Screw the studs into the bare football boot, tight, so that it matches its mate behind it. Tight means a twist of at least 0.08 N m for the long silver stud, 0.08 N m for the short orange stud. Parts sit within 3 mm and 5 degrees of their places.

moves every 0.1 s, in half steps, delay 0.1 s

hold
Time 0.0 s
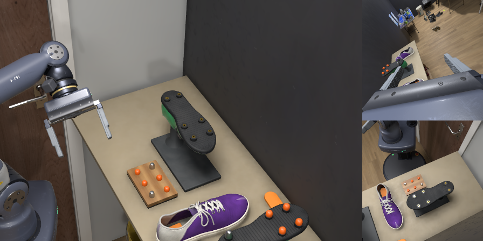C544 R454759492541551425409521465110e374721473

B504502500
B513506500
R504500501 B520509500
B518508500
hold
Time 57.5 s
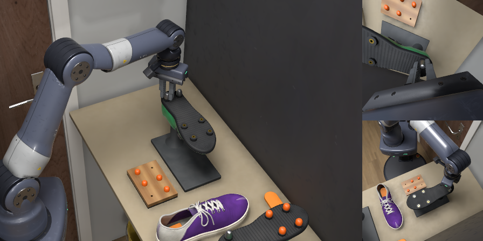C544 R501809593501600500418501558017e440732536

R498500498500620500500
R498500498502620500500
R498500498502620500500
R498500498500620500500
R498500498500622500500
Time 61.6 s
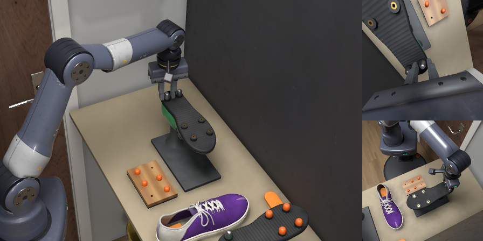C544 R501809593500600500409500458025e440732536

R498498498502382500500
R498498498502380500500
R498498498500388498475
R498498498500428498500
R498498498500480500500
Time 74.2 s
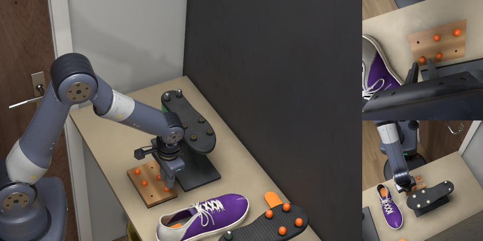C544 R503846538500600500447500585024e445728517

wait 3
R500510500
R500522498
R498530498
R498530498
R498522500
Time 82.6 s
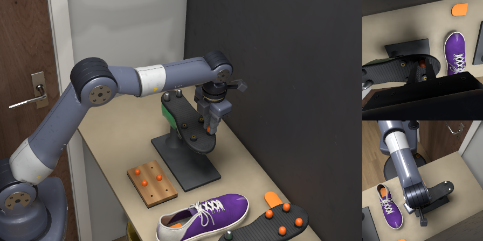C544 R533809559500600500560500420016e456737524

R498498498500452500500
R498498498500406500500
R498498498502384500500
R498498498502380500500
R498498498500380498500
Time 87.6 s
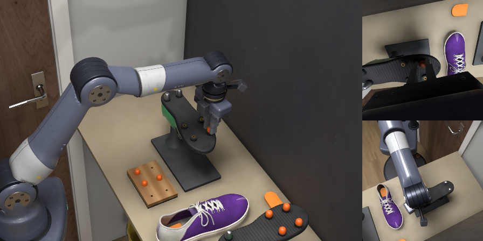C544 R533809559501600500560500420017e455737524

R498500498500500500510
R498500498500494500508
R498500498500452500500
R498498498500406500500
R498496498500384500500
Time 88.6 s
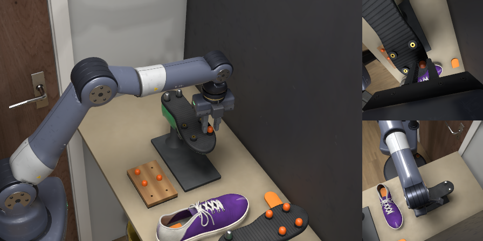C544 R533809559500600500591500542025e456737525

R498498498502382500500
R498498498500378500500
R497498497500378500500
R497498497500380500500
R498498498500382500500
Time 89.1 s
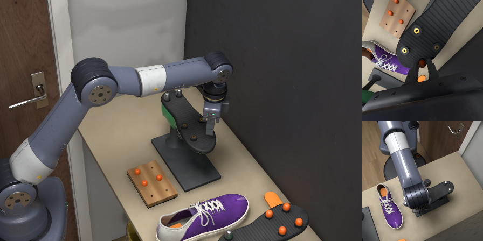C544 R533809559500600500501500600025e456737524

R498498498500380498500
R498500498500378498500
R498498498500380500500
R498498498500380500500
R498498498500378500500
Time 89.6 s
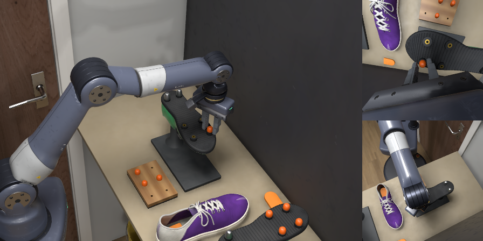C544 R533809559500600500411500545025e456737524

R497498497500378500500
R496498499500382500500
R498498500500380498500
R498498498500388498475
R498498498500428500500
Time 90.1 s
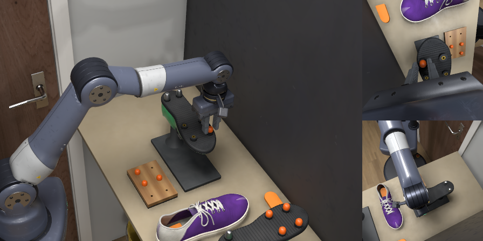C544 R533809559501600500420501440025e456737524

R498498498500480500500
R498498498500544500500
R498498498500594500500
R498498498500616500500
R498498498500620500500
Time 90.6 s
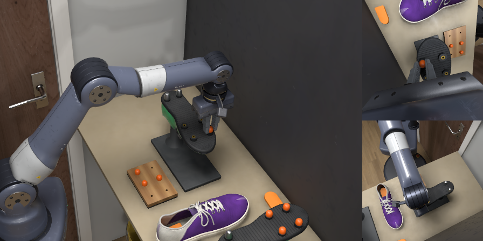C544 R533809559500600500408500460017e456737524

R498498498500622500500
R498498498500622500500
R498498498500622500500
R498498498500620500500
R498500498500620500500
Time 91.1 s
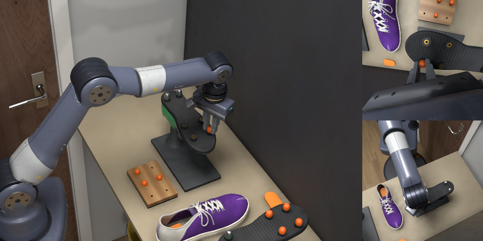C544 R533809559500600500425500567017e456737524

R498500498500618500500
R498500498500622500500
R498500498500622500500
R498500500500622500500
R498500500500618500500
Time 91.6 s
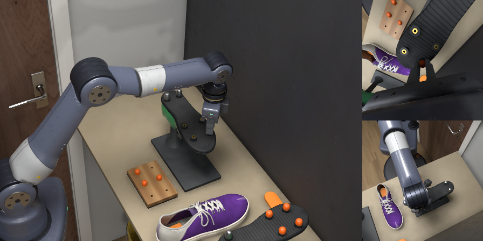C544 R533809559501600500527499596017e455737524

R498500500500622500500
R498500500500620500500
R498500500500620500500
R498500500502620500500
R498500500502620500500
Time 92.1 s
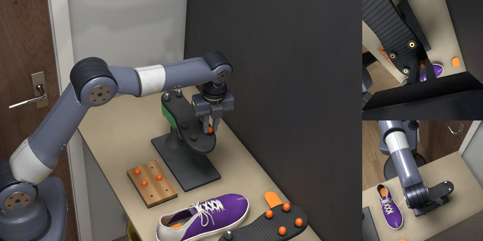C544 R533809559501600500600499507017e455737524

R498500500502622500500
R498500500500620500500
R498500500502612500500
R498500500502572500500
R498500500500526500500
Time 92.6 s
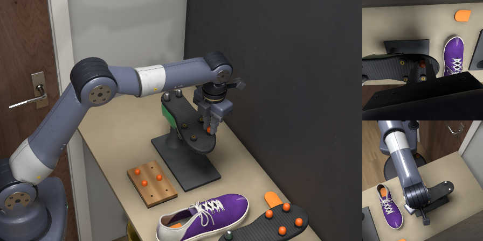C544 R533809559501600500564500423017e455737524

R498500500500504500500
hold
R498500500500500500510
R498500500500500500508
R498500498500492500500
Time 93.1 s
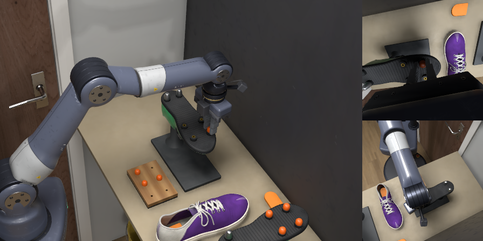C544 R533810559500600500560499420022e456737524

R498498498500452500500
R498496498500406500500
R498498498500384500500
R498498498502380500500
R498498498502380500500
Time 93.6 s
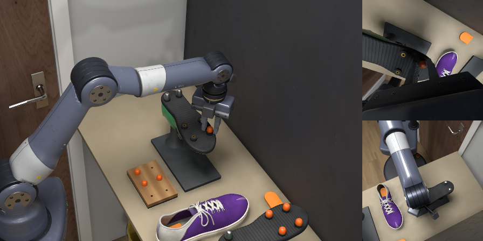C544 R533810559500600500597500477025e456737525

R498498498500380500500
R498498498500380498500
R498498498500380500500
R497498497500380500500
R498498498500378500500
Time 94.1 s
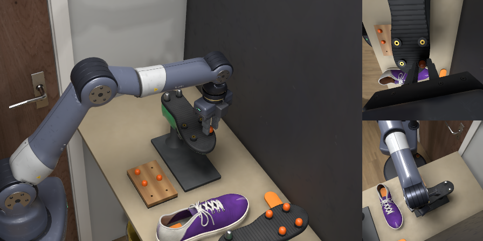C544 R533810559500600500564500577025e456737524

R498498498500380500500
R498498498500380500500
R498498498500380500500
R498498498500380500500
R497498497500380500500
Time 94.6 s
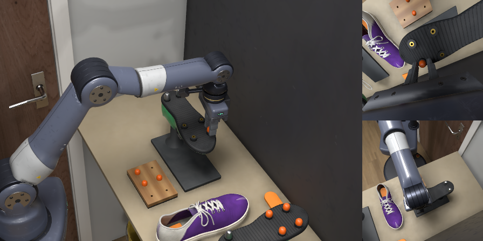C544 R533810559500600500458500591025e456738524

R496498499500382500500
R498498500500382498500
R498498498500380500500
R498498498500380500500
R498498498500382500500
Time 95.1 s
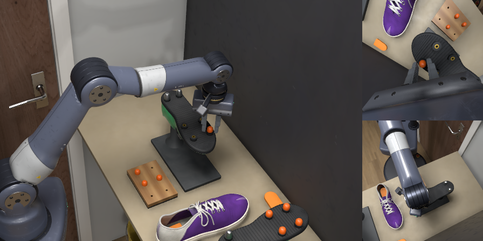C544 R533810559500600500401500490025e456738524

R498498498500380500500
R498498498500378500500
R498498498500378498500
R498498498500388498475
R497498497500428500500
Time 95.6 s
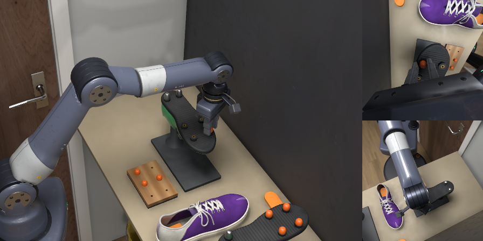C544 R533809559501600500464500407024e456737524

R497500497500482500500
R498498500500544500500
R498498500500594500500
R498500500502618500500
R498500500502622500500
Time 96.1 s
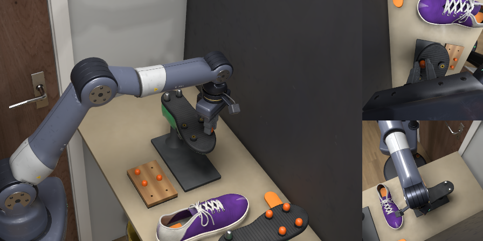C544 R533809559501600500434500425017e456737525

R498500500500618500500
R498500500500620500500
R498500500500622500500
R498500500500620500500
R498500500500620500500
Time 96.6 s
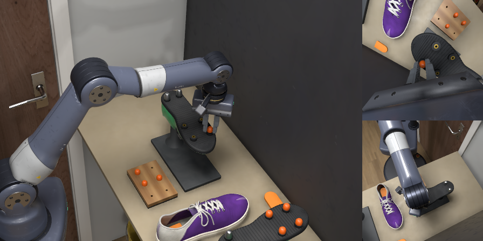C544 R533810559500600500404500527017e456737524

R500500500500622498500
R500500500500622498500
R500500500500618500500
R500500500500622500500
R500500500500622498500
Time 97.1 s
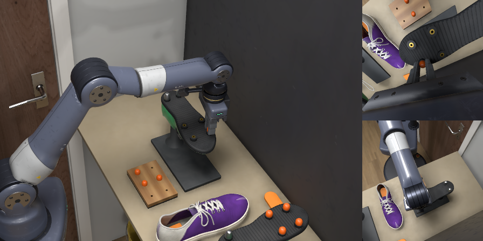C544 R533810559500600500494500600017e456738525

R500500498500620498500
R500500498500618498500
R500500498500620498500
R500500498500620498500
R500500498500620500500
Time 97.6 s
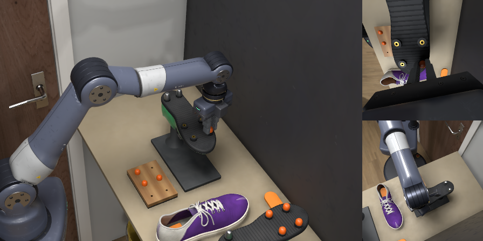C544 R533810559500600500581500558017e456738525

R498500498500620500500
R498500498500620498500
R498500498500622498500
R498500498500622500500
R498500498500612500500
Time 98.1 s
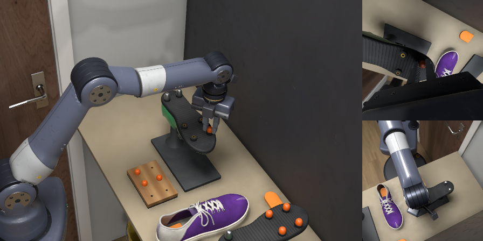C544 R533810559500600500588500452017e456737524

R498500498500570500500
R498500498500526500500
hold
hold
R498500498500500500510
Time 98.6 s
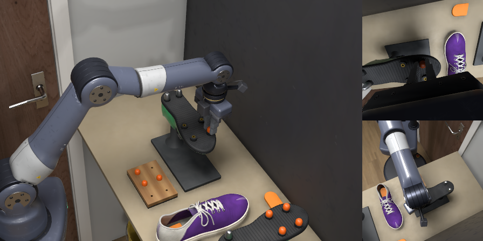C544 R533810559500600500560500420017e456738524

R498500498500494500508
R498498498500452500500
R498498498500406498500
R498498500500384498500
R496498499500380500500
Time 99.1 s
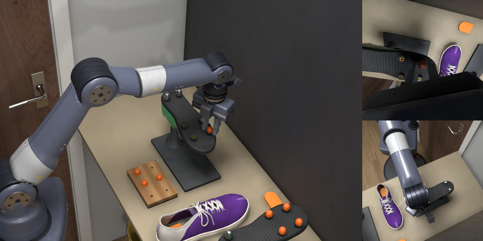C544 R533810559501600500589499455025e456738524

R497498497500380500500
R498498498500378500500
R498498498500378500500
R498498498500380500500
R498498498500382500500
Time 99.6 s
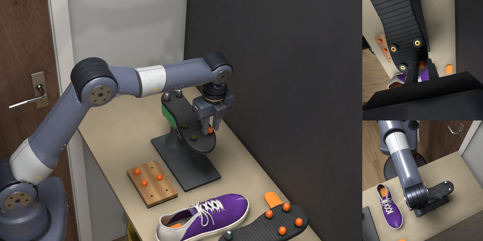C544 R533810559501600500579500561025e456737525

R498498498500380500500
R497498497500380500500
R497498497500380500500
R498498498500378500500
R498498498500378500500
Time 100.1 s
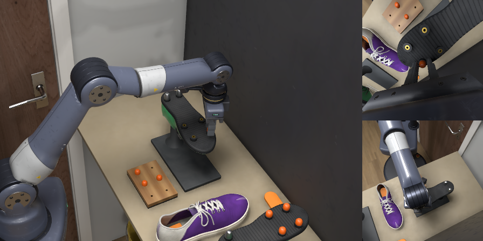C544 R533810559500600500480500598025e456737524

R498498498500378500500
R498498500500378500500
R498498500500382500500
R498498498500378500500
R498498498500382498500
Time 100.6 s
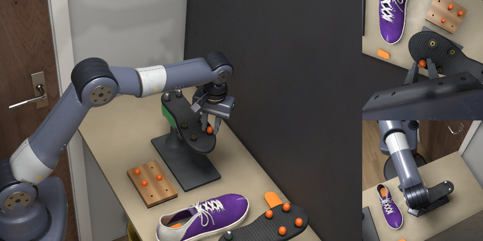C544 R533810559500600500403500523025e456738525

R498498498500382498500
R497498497500382500500
R497498497500378500500
R498498498500380500500
R498498498500390500475
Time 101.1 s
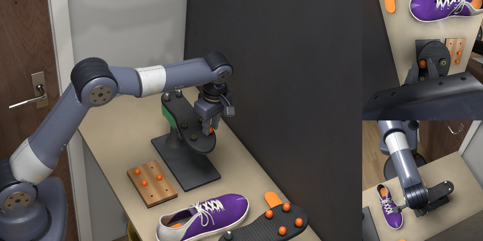C544 R533810559500600500437500423025e456737524

R498500498500428500500
R498498500500480498500
R498498500500544498500
R498498500500594500500
R498498500500616500500
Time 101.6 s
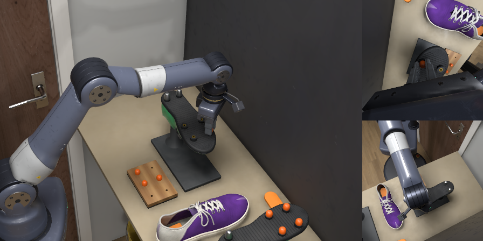C544 R533810559501600500452500412017e456737524

R498498500500618500500
R498498500502620500500
R498498500502622498500
R498498500500622500500
R498498500500622500500
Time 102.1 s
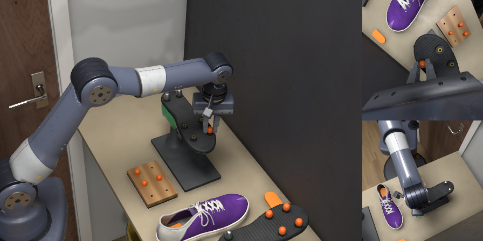C544 R533810559500600500400500504017e456737524

R498498500500620498500
R500498500500620498500
R500498500500618500500
R500498500500620500500
R500498500500620498500
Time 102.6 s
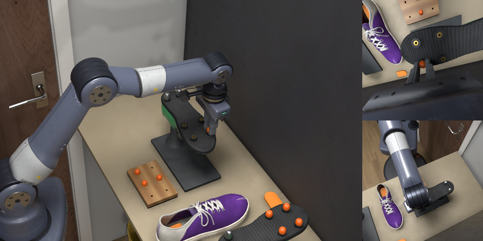C544 R533810559500600500461500592017e456738525

R500498500500622498500
R500498498500622498500
R500498498500620498500
R500498498500620500500
R500498498500620500500
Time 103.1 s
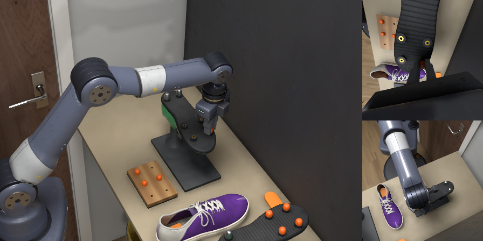C544 R533810559500600500566500575017e456737525

R500498498500622498500
R498498498500622498500
R498498498500622500500
R498498498500620500500
R498498498500622500500
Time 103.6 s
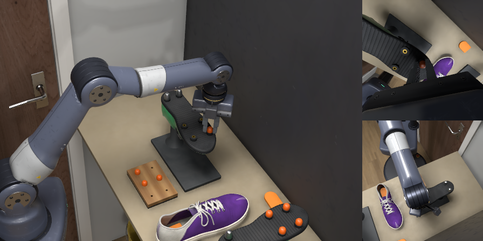C544 R533810559500600500597500474017e456737525

R498498498500614498500
R498498498500572500500
R498498498500528500500
hold
hold
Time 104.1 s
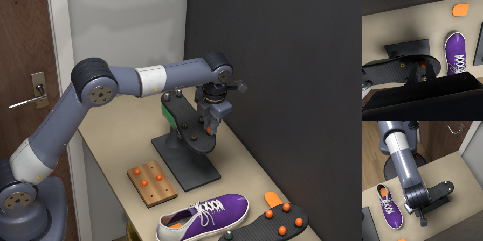C544 R533810559500600500560500420017e456738525

R498498498500500500510
R498498498500500500508
hold
hold
R498496500
R496488499
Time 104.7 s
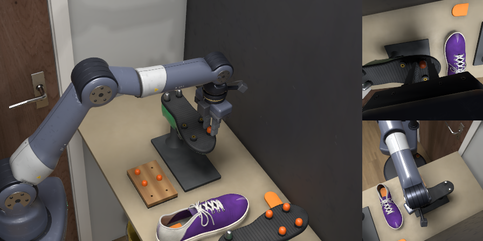C544 R533810559500600500560500420025e456738525

R493474496500496498500
R473448490504480493500
R447428482505460485500
R421438477506436473500
R407464474504418464500
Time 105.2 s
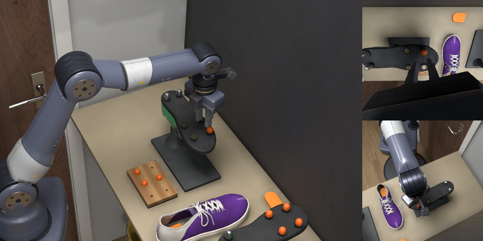C544 R525798557508600503575496434025e447730521

R412496473498406463500
R425524476489398467500
R442542483481396473500
R454552486474394478500
R466556488469394481500
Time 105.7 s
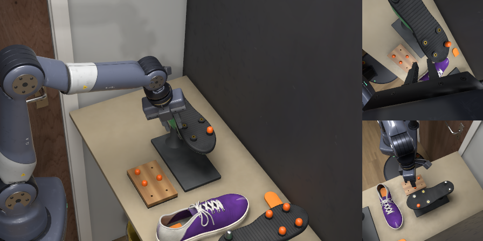C544 R506802552530594514593468520025e417717508

R473560492468394485500
R477562493466394488500
R481566494464396494500
R485572495467398503500
R487582495466398513500
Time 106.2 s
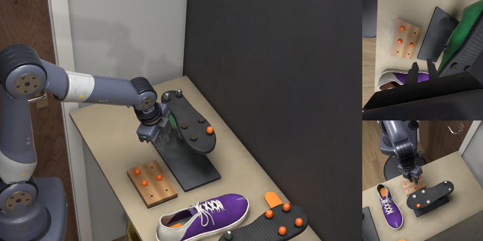C544 R499819550526596513528480594025e418718509

R491588496469408520500
R493596496474420525500
R495582497483444521500
R497562497491464512500
R498538498497480505500
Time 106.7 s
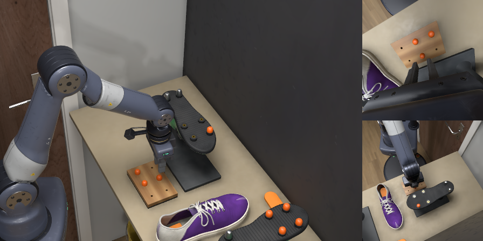C544 R497842550502600501461500592025e438725519

R498518498500490502500
R498504500
R498500500
hold
hold
hold
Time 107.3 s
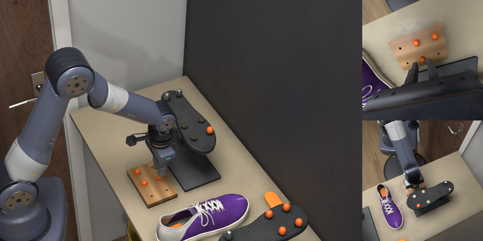C544 R497846550501600500454500589025e442728521

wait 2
R498510498
R498522498
R500530498
R500530498
R498522498
R498510498500500500475
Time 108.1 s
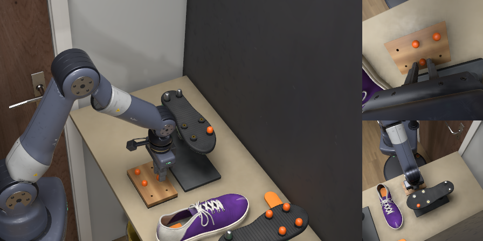C544 R497853549500600500454500589025e446731523

R498502498
hold
hold
hold
hold
R498490498
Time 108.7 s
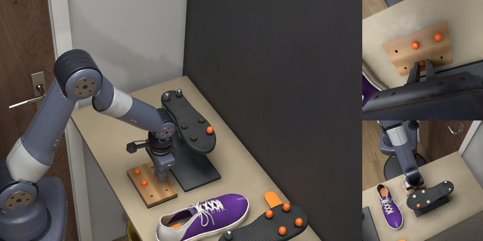C544 R497854549500600500454500589016e447731523

R498472498500496498500
R500436500504478493500
R500404500506458483500
R502384500506432471500
R505384503504412462500
